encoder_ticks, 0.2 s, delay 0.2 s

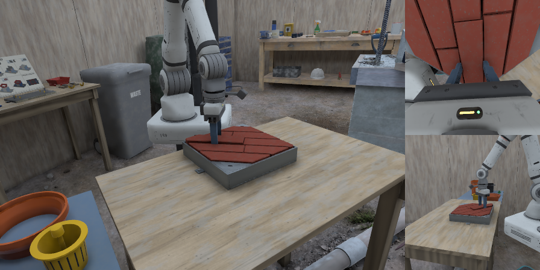R joints -35 13 133 0 35 -51, 359 206 68, 0 0 -100, 100 -7 0, 50. Torso joints 424. Base. Camera 1146 319 416, -90 -18 -39, -17 98 -7
1654,2191,3562,2047,2442,1466,50,424,0,0,2048

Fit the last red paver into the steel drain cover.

1654,2190,3563,2047,2442,1466,61,424,0,0,2048
